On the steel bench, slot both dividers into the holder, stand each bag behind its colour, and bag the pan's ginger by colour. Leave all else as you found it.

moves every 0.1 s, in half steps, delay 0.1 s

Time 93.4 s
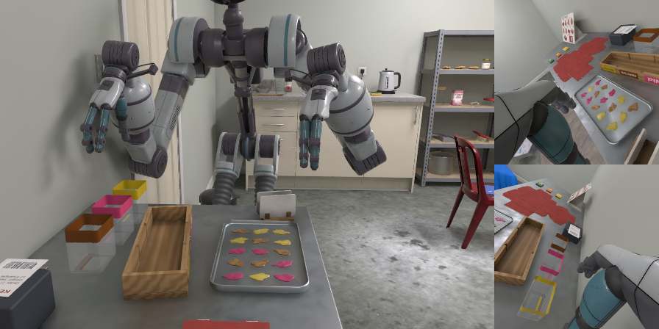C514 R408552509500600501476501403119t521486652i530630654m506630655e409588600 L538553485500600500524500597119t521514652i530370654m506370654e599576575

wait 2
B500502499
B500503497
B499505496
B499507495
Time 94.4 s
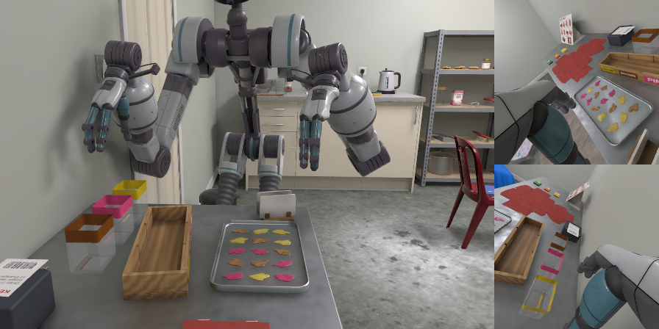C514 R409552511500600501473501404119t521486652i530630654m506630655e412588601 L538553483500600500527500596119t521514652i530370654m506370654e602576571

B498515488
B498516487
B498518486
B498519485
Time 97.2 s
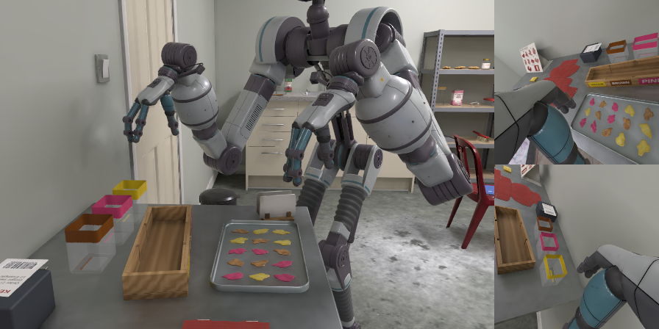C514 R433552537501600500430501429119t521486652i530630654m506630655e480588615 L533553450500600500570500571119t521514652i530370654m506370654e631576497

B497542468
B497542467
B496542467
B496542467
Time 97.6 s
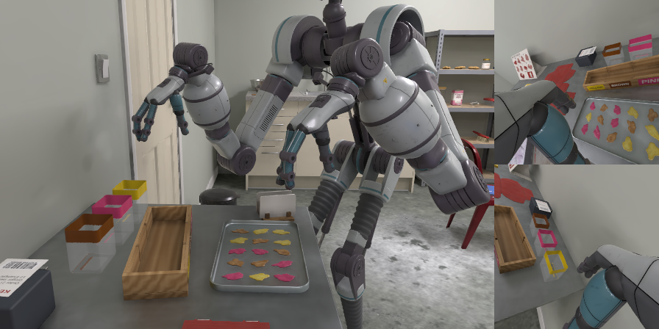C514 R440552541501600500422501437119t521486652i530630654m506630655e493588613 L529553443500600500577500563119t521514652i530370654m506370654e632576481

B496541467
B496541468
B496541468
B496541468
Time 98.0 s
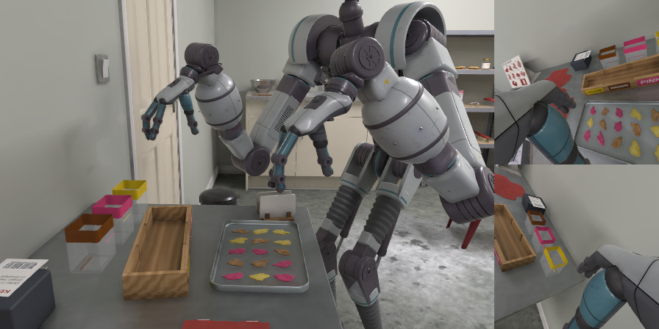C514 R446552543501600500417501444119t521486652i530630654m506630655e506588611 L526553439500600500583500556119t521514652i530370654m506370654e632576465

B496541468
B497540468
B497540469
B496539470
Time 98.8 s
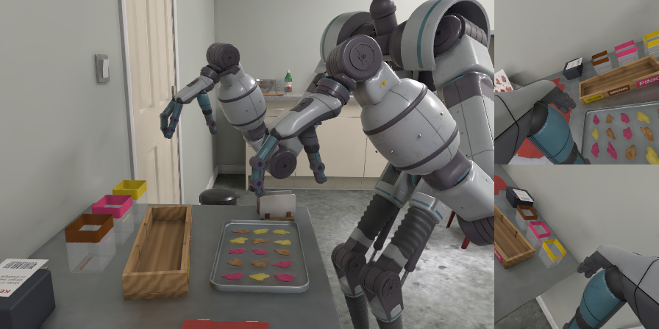C514 R458552547501600500408501460119t521486652i530630654m506630655e530588602 L518553429500600500592500540119t521514652i530370654m506370654e627576436

B497536472
B496535473
B496534474
B497532474
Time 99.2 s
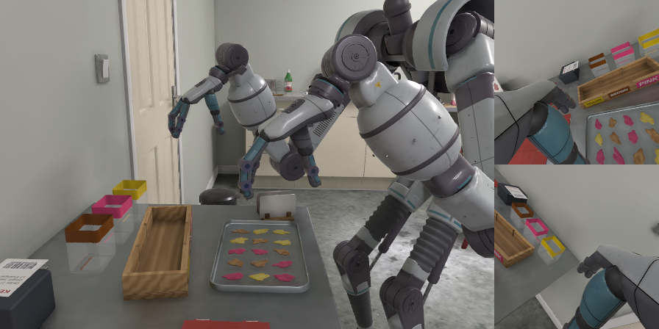C514 R464552548501600500405501468119t521486652i530630654m506630655e540588597 L514553426500600500595500533119t521514652i530370654m506370654e623576423

B497531475
B497530476
B497529477
B497528478
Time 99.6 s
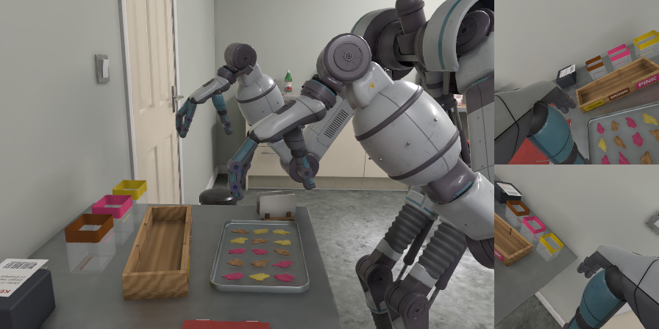C514 R469552548501600500403501475119t521486652i530630654m506630655e549588592 L510553423500600500597500526119t521514652i530370654m506370654e618576413

B497527480
B498526481
B498524481
B498523482
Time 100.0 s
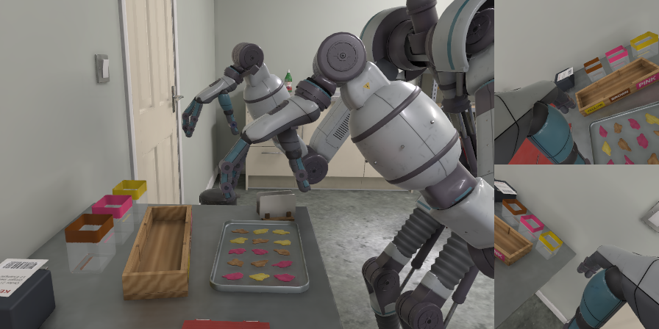C514 R474552548501600500402501481119t521486652i530630654m506630655e555588587 L506553420500600500598500519119t521514652i530370654m506370654e614576404

B498521483
B498520484
B498518486
B498517487
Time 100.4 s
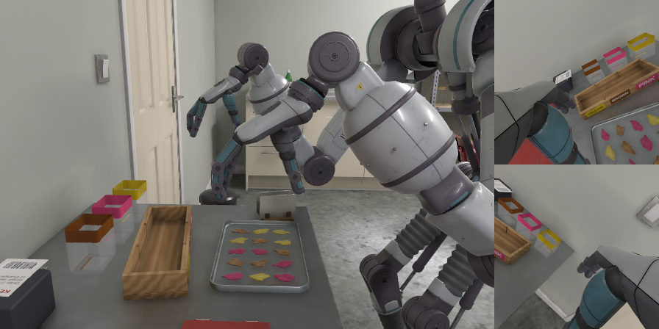C514 R477552548501600500401501485119t521486652i530630654m506630655e560588582 L504553419500600500599500515119t521514652i530370654m506370654e611576397

B498515488
B498513489
B499512491
B499511492
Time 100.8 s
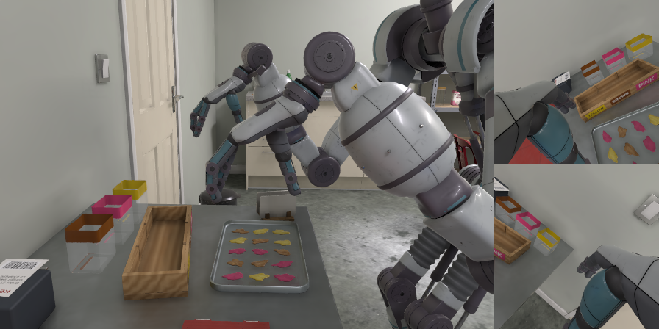C514 R479552548501600500401501488119t521486652i530630654m506630655e564588579 L502553418500600500599500512119t521514652i530370654m506370654e608576393

B499509493
B499507494
B499505496
B499504497
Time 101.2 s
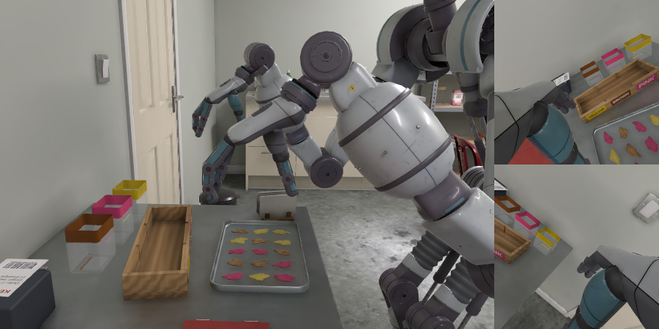C514 R480552548501600500400501490119t521486652i530630654m506630655e566588578 L501553417500600500600500510119t521514652i530370654m506370654e607576390

hold
hold
hold
hold
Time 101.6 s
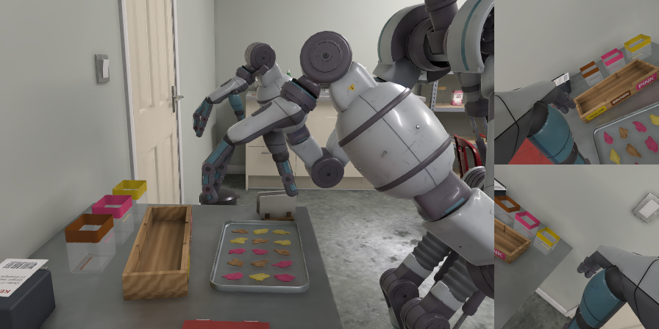C514 R480552548501600500400501490119t521486652i530630654m506630655e566588578 L501553417500600500600500510119t521514652i530370654m506370654e606576390

Le504492490
Le513474464
Le521456441
Le523446434
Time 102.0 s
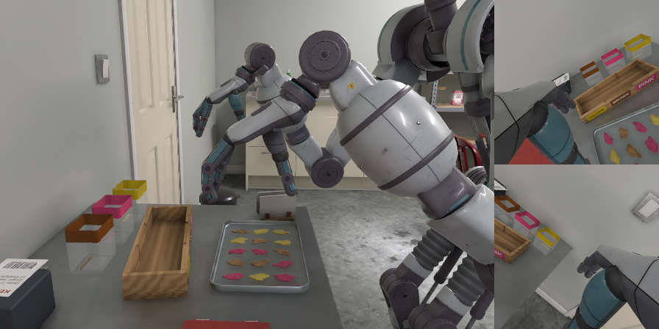C514 R481552548501600500400501490119t521486652i530630654m506630655e566588578 L501553417500600499600500510119t521514652i530370654m506370654e609570383

Le522442437
Le521440441
Le520436444
Le519434447
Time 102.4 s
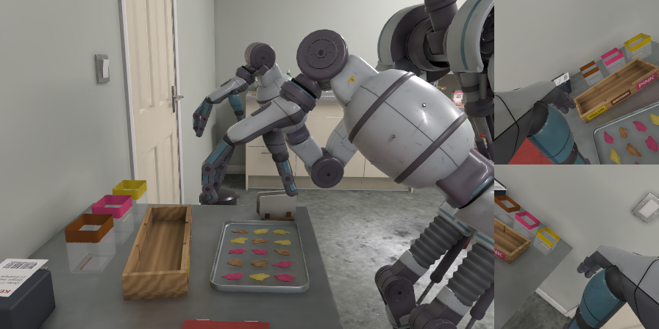C514 R480552548501600500400501490119t521486652i530630654m506630655e566588578 L501553417500600499600500510119t521514652i530370654m506370654e613557370

L500500500e518434449
Le515434453
Le515432457
Le513432462
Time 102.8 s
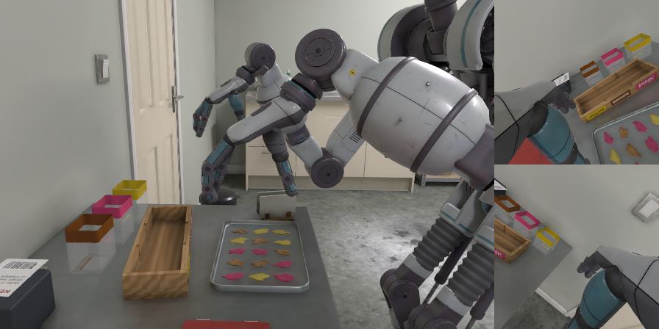C514 R480552548501600500400501490119t521486652i530630654m506630655e566588578 L501553417500600499600500510119t521514652i530370654m506370654e616543360

Le511434465
Le509438468
Le507436471
Le505440476
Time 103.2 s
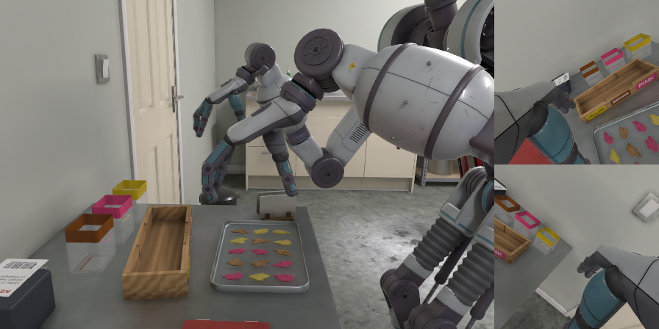C514 R480552548501600500400501490119t521486652i530630654m506630655e566588578 L501553417500600499600500510119t521514652i530370654m506370654e617529353

Le505446481
Le504450483
Le503452486
Le503454486
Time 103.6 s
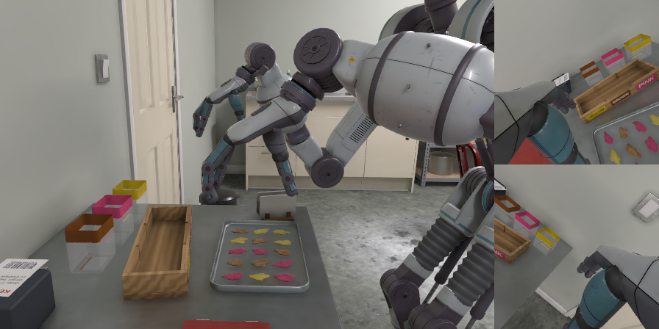C514 R481552548501600500400501490119t521486652i530630654m506630655e566588578 L501553417500600499599500510119t521514652i530370654m506370654e617518349

Le502456488
Le501460491
Le500466494
Le501466493
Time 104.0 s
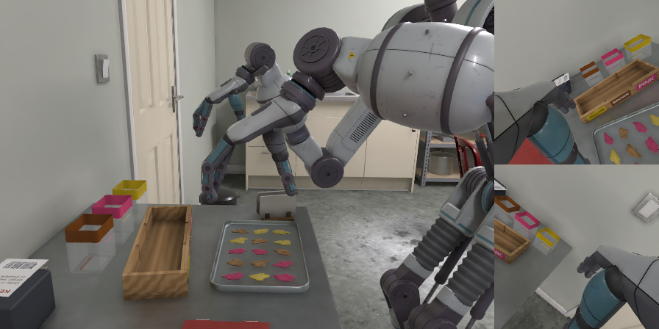C514 R481552548501600500400501490119t521486652i530630654m506630655e566588578 L501553417500600500599500510119t521514652i530370654m506370654e617510347

Le500466494
Le501466493
Le500472496
Le500472496
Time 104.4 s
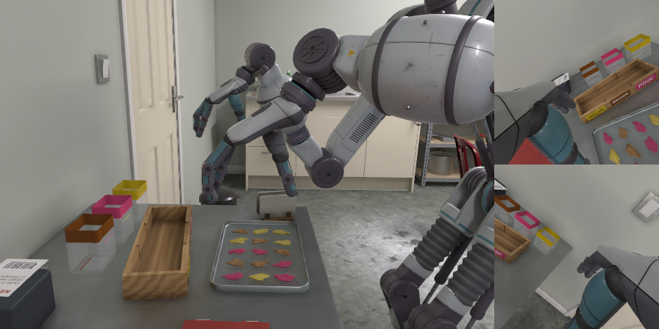C514 R480552548501600500400501490119t521486652i530630654m506630655e566588578 L501553417500600500599500510119t521514652i530370654m506370654e617503346

hold
hold
hold
hold
L505506522500512500500t500498501i500502501m500502500
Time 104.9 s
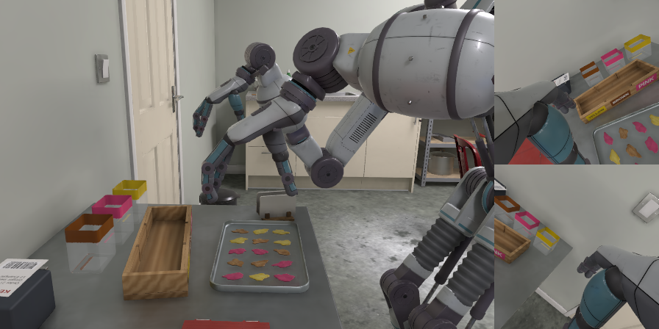C514 R480552548501600500400501490119t521486652i530630654m506630655e566588578 L501553417500600500599500510119t521514652i530370654m506370654e617501346

L511512543500524500500t500495501i500505501m500506500
L513516553500526500500t500492501i500508501m500509500e490502502
L511516554500526500500t500491501i500509500m500510500
L511516552500526500500t500490500i500509500m500510500
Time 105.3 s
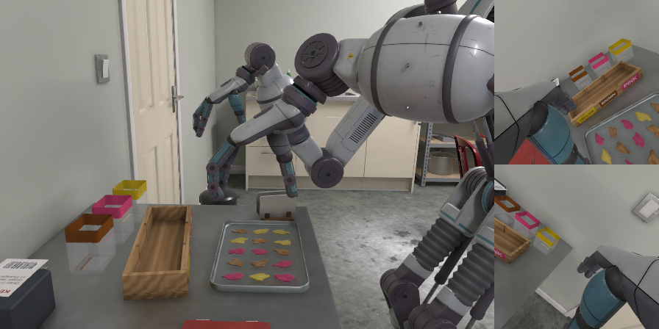C514 R481552548501600500400501490119t521486652i530630654m506630655e566588578 L504556427500600499600500492105t522505653i530380655m506379654e615502347

L512518551502526499500t500490500i500510500m500510500
L514516550502528499500t500490500i500510500m500510500
L514516550500528500500t500490500i500510500m500511500
L512516551500526500500t500489500i500510500m500511500
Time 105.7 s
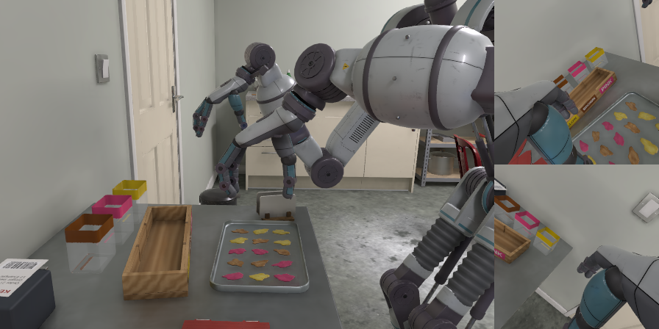C514 R481552548501600500400501490119t521486652i530630654m506630655e566588578 L506560438500600499596500472078t522492653i530393655m506393654e612505348

L512516551502526499500t500490500i500510500m500511500
L511516552502526499500t500490500i500511500m500510500
L512516551502526499500t500491500i500511500m500510500
L512516551502526499500t500491500i500511500m500511500
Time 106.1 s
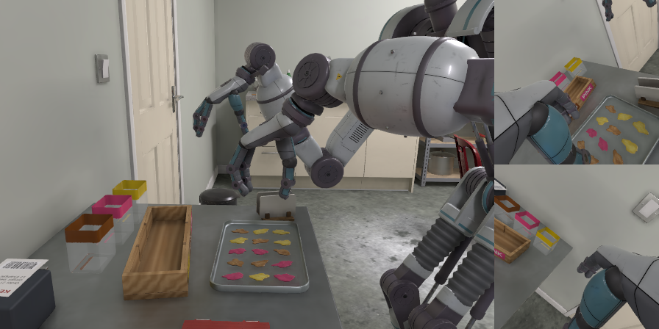C514 R481552548501600500400501490119t521486652i530630654m506630655e566588578 L509563448500600500590500456055t522481653i530405655m506405654e607508350

L512516551501526502500t500491500i500511500m500511500e474510511
L512516551500526500500t500490500i500506500m500505500
L512516551500528500500t500492500i500505500m500505500
L511516552502526499500t500495499i500506499m500503500
